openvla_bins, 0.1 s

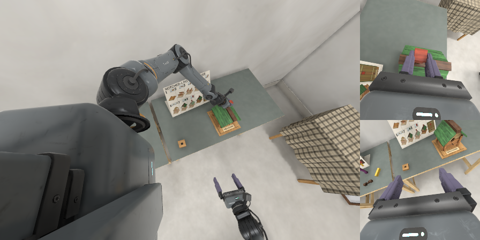R 237 313 638, -17 -53 83, 98 -14 11, 94. L 377 -130 915, 70 1 71, 36 85 -37, 30. Base. Camera 1042, 0 -37 -93

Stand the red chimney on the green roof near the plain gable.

128 128 128 128 128 128 255 128 129 129 128 128 128 0 128 128 128
